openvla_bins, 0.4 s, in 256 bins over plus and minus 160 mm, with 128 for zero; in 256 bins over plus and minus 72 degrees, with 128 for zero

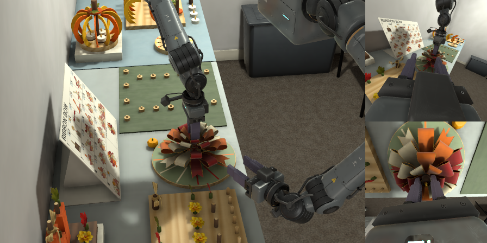R 36 36 1854, 2 80 60, -26 -58 78, 26. L 155 122 1554, -62 -46 63, 78 -38 50, 49. Base. Camera 1255, -2 -80 -60

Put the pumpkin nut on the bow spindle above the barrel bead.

127 118 121 128 128 128 72 128 128 128 128 128 128 133 128 128 128
